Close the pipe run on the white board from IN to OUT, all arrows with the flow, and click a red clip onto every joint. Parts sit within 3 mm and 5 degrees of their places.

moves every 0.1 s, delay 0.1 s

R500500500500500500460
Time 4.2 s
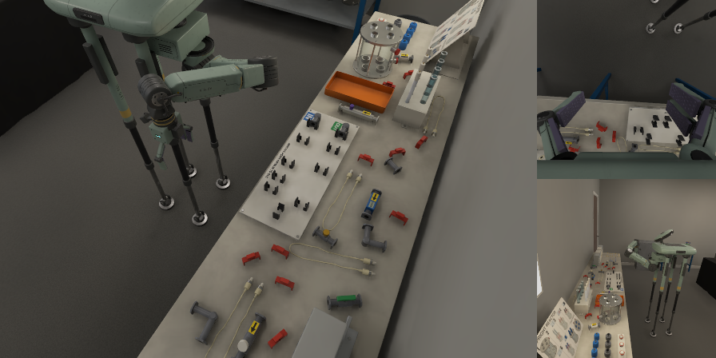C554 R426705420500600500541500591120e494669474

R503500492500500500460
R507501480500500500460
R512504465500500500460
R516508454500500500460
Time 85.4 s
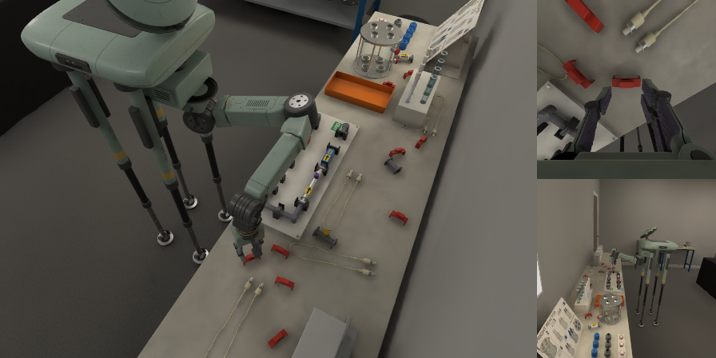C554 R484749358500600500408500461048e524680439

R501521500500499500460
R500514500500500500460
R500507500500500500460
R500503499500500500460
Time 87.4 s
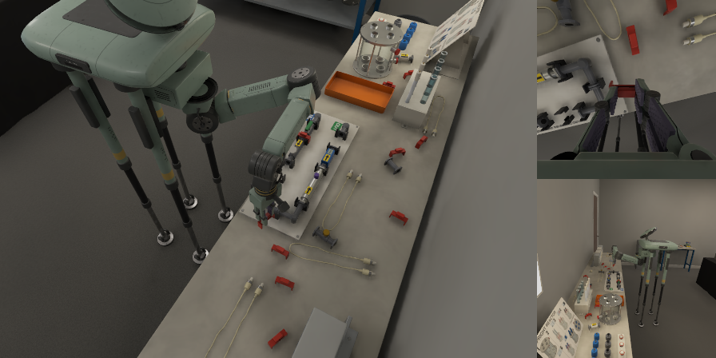C554 R498734384500600499432500426027e527677467

R524511545501482500500
R518518533500486500500
R511522520500490500500
R504518508
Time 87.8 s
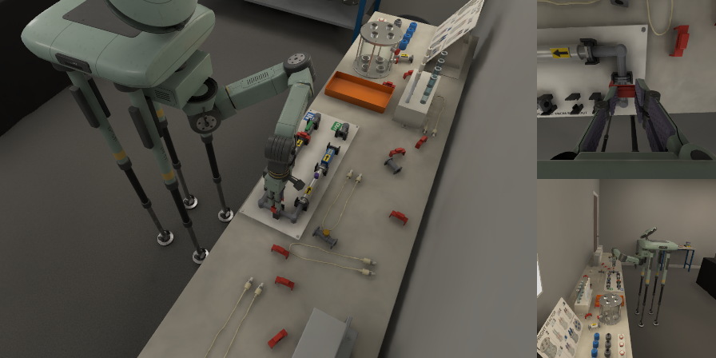C554 R507739400500600499451499413027e525678488

R501511503
R500506500
R500504500
hold
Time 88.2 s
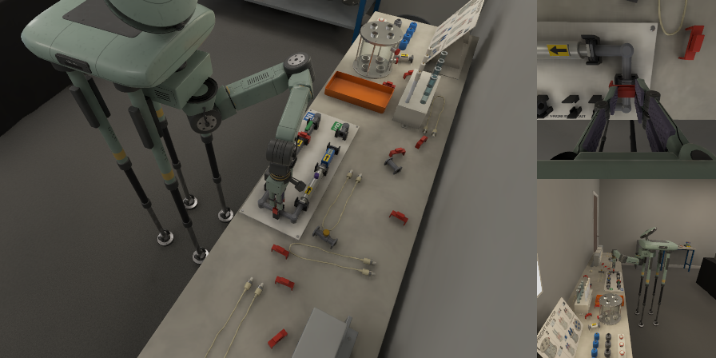C554 R507744402500600500453500412027e525680491

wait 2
R500500499
R500502499501500500500
R500504499
R500505500
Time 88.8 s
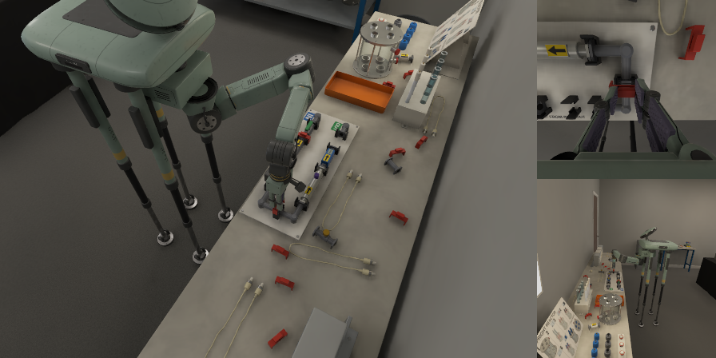C554 R507744401500600500453500412027e525680490

R500505500
R500506500
R500506500
R500506500
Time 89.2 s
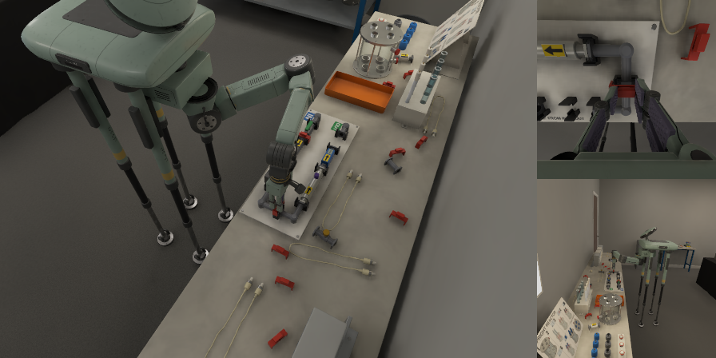C554 R507747401500600500453500412027e525681490

R500506500
R500506500
R500506500
R500506500
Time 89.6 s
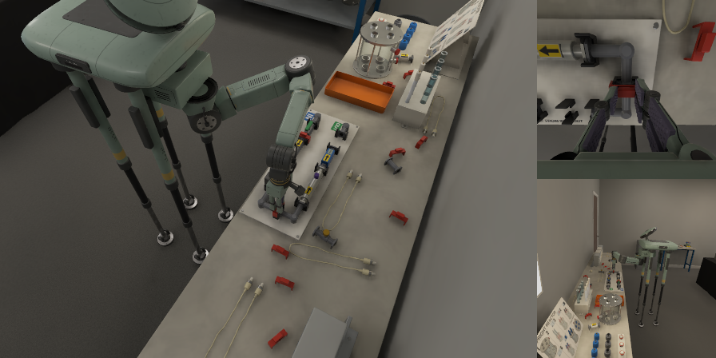C554 R507749401500600501453501412027e525682489

R500506500
R500506500
R500507500
R500509500
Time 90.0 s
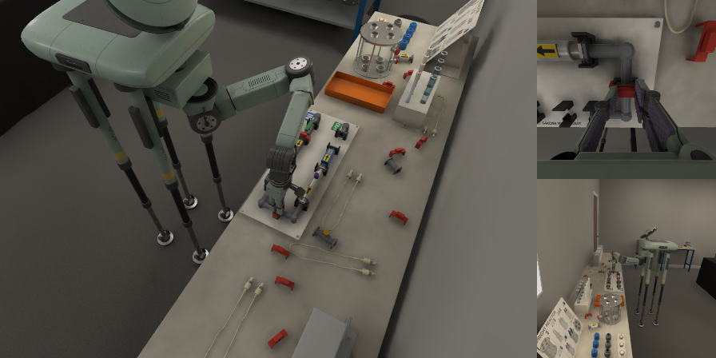C554 R507751401500600500453500412027e526683489

R500511500
hold
hold
R500505500500500500515
